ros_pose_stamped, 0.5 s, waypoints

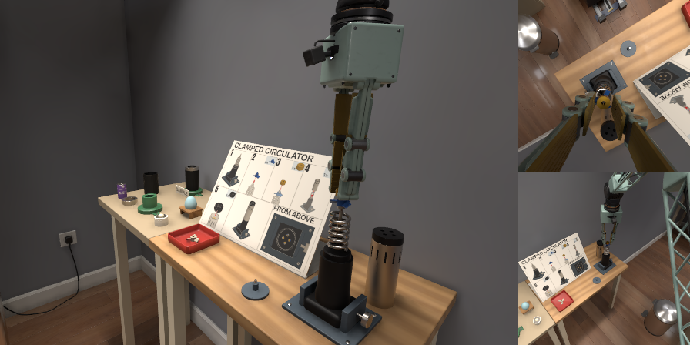R 757 -359 264, 0 0 -100, 62 78 0, 33. Camera 308 -610 395, 68 70 -23, 72 -69 3
pose: {position: {x: 0.7567, y: -0.3594, z: 0.2641}, orientation: {x: -0.330, y: -0.944, z: -0.001, w: 0.001}}
gripper: {position: 0.0329}

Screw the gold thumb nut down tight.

pose: {position: {x: 0.7562, y: -0.3594, z: 0.2642}, orientation: {x: -0.331, y: -0.944, z: -0.001, w: 0.001}}
gripper: {position: 0.0000}
